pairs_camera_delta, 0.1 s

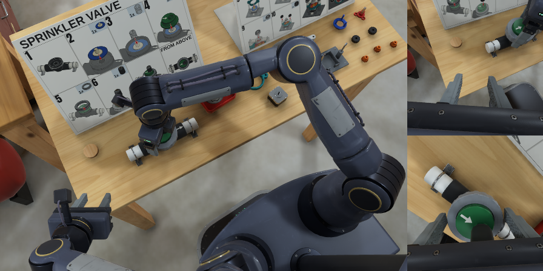R -114 -4 923, 0 33 95, 28 -91 31, 96. L -242 143 781, 0 -32 95, 100 -1 0, 42. Base. Camera 936, 0 -33 -94

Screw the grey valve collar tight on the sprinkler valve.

R: position x=+0 y=+0 z=+0 rotation rx=+0.0 ry=+0.1 rz=+0.0 grip=-40
